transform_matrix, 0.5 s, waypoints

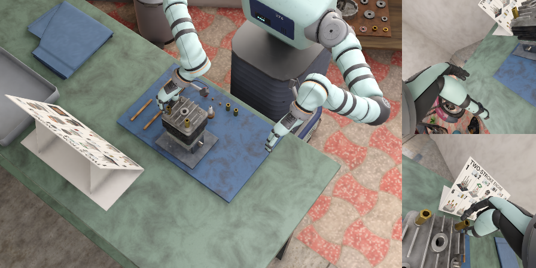R 639 -41 244, 2 -1 -100, 87 -50 2, 0, tips 4 30 104, 23 48 105, 6 37 58. L 539 307 286, 0 0 -100, -98 18 0, 81, tips 13 7 104, 17 -86 105, 3 -86 105. Base. Camera 1277 623 1719, -37 -31 -87, -62 79 -2
right matrix: 0.500 0.866 0.019 0.639 0.866 -0.500 -0.014 -0.041 -0.002 0.024 -1.000 0.244; gripper: 0.000; thumb: 0.004 0.030 0.104; index: 0.023 0.048 0.105; middle: 0.006 0.037 0.058
left matrix: -0.181 -0.983 -0.001 0.539 -0.983 0.181 -0.002 0.307 0.002 0.000 -1.000 0.286; gripper: 0.081; thumb: 0.013 0.007 0.104; index: 0.017 -0.086 0.105; middle: 0.003 -0.086 0.105
base: 0.000 0.000 0.000

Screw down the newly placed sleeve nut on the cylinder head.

right matrix: 0.500 0.866 0.019 0.640 0.866 -0.500 -0.014 -0.041 -0.002 0.024 -1.000 0.244; thumb: 0.013 0.039 0.102; index: 0.018 0.040 0.102; middle: 0.006 0.037 0.057
left matrix: -0.181 -0.983 -0.001 0.540 -0.983 0.181 -0.002 0.307 0.002 0.000 -1.000 0.286; gripper: 0.080; thumb: 0.013 0.008 0.104
